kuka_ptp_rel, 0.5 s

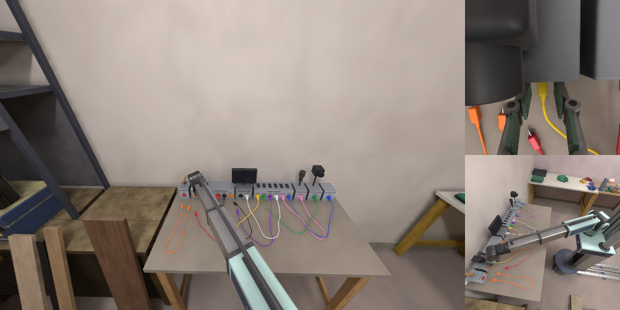R joints -29 86 186 183 -10 -69 31, 849 401 896, 33 0 -94, 0 -100 0, 30. Torso joints 677. Base. Camera 46 172 1691, 86 2 -50, 2 -100 0

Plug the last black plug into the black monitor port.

PTP_REL {A1 4.90, A2 1.58, A3 -23.4, A4 -23.3, A5 5.62, A6 0.43, A7 -18.48}
